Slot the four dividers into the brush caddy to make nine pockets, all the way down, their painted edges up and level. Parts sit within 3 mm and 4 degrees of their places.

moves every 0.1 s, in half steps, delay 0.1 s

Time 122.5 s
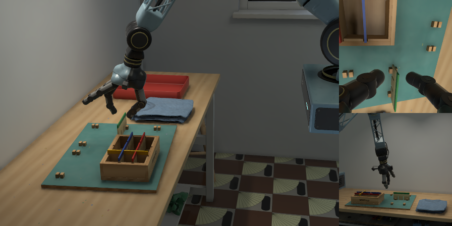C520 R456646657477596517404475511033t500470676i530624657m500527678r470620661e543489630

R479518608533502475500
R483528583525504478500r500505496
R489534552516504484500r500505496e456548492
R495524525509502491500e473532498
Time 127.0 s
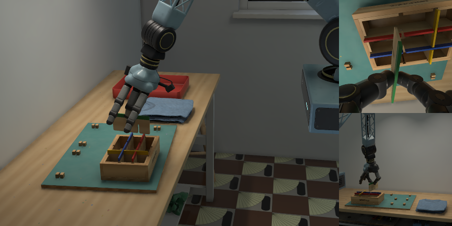C520 R468641621464593498480490403000t500488675i530598675m500508677r470598676e557481635

R505516479498484500500
R503506492498494500500
R502500498
hold
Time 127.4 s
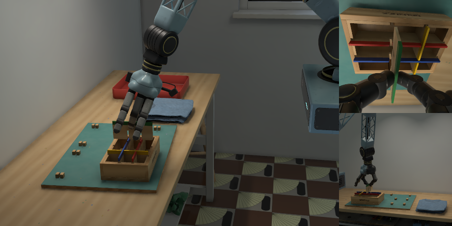C520 R469643616465593494491490401000t500488675i530598675m500508677r470598676e557483638

hold
hold
Ri500509494r500509495
Ri500512493r500512493
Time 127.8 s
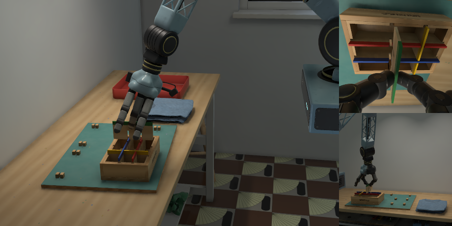C520 R469643617465593493490489401000t500488675i530598675m500508677r470598676e557483638

Ri500512493r500512493
Ri500511492r500511492
Ri500511492r500511492
Ri500511492r500510493
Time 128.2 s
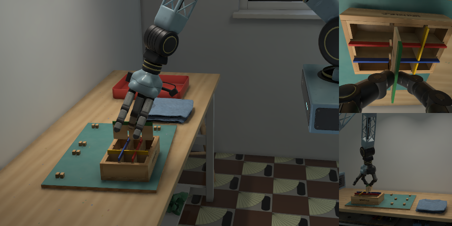C520 R469643617465593493490489401000t500488675i530613666m500508677r470613667e557483638

Ri500510492r500510491
Ri500507494
hold
hold
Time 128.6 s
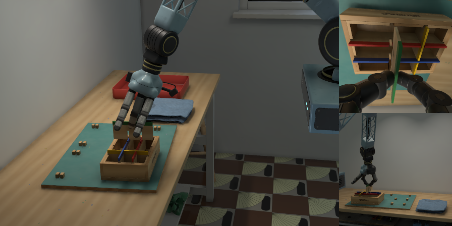C520 R469643617465593493490489401000t500487675i530623659m500508677r470620661e557483638

R500502500
R496504503
R494506503
R495508505
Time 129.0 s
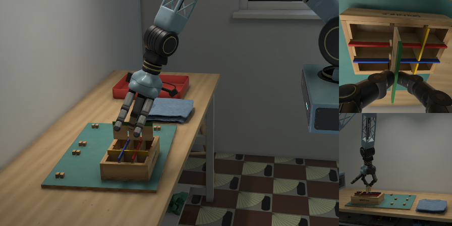C520 R469644617465593493490489401000t500488675i530626656m500508677r470620662e556484639

R496508503
R496506503
R496506503
R498510502
